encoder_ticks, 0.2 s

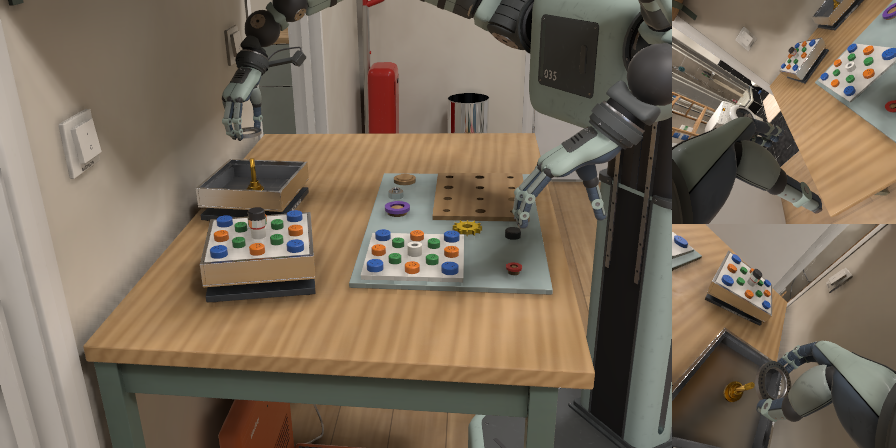R joints 127 42 27 73 18 -34 -73, 617 -333 161, -1 0 -100, 83 56 -1, 49, tips 13 9 105, 20 71 106, 5 70 106, -8 36 47. L joints 143 0 -59 124 -68 -7 -49, 415 338 183, 1 0 -100, -90 45 0, 81, tips 13 10 103, 18 -89 104, 3 -89 105, -11 -90 102. Torso joints 735. Base. Camera 1006 1014 563, -35 -84 -40, -91 41 -5
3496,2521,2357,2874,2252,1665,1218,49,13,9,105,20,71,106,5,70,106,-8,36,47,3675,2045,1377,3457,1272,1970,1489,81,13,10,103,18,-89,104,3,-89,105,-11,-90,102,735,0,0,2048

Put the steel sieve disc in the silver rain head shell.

3505,2519,2356,2875,2256,1660,1221,34,13,22,103,19,65,105,5,62,104,-8,36,47,3675,2045,1377,3457,1272,1970,1489,81,13,10,103,18,-89,104,3,-89,105,-11,-90,102,734,0,0,2048
